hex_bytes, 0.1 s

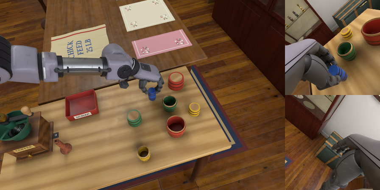R 408 448 196, 0 100 0, 94 0 34, 96, tips 15 -12 123, 26 105 124, 5 106 125, -16 106 122, -40 102 103. L -26 594 444, 0 100 0, -98 0 -18, 23, tips 15 -27 124, 22 -65 126, 5 -65 126, -11 -40 63, -27 -38 57. Base. Camera 664, -9 81 58, 99 11 0

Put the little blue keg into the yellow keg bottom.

8008008008008008000008008008008008008008008008008008008008008008008E08357AB7FF7F88D1EA08017EF7F88008008008008008008008008007FF8007F1800800800
